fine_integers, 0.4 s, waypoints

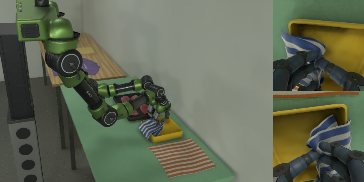R 643 -16 92, -9 12 -99, -100 -1 9, 0, tips 0 -5 143, 12 9 144, -12 7 145. L 642 57 91, -9 -12 -99, 100 1 -9, 0, tips 0 4 143, 12 -9 145, -12 -7 146. Base. Camera -41 -1378 1014, 33 84 -43, 94 -35 3
64347,-1583,9240,-22005,21952,2281,0,0,-549,14256,1151,900,14444,-1152,738,14460,64249,5691,9149,21849,22117,-2329,0,0,447,14286,1152,-856,14496,-1152,-710,14558,0,0,0

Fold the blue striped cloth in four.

67090,-1559,7080,-22072,22033,2482,0,0,441,13761,1152,245,14207,-1151,-48,14133,67005,5743,7034,21926,22216,-2496,0,0,-463,13833,1151,-108,14199,-1152,225,14126,1,-1,-2
